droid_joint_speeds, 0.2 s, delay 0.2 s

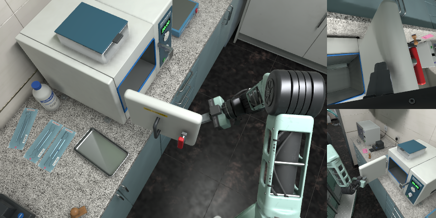R joints 37 47 -3 115 -112 -68 19, 651 -228 206, 36 78 -50, -91 42 0, 0. Torso joints 884. Camera 371 82 1147, 37 -23 -90, -54 -84 -1

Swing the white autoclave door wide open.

[0.00, -0.09, 0.07, 0.20, 0.02, 0.15, -0.06, 1.00, 0.000]
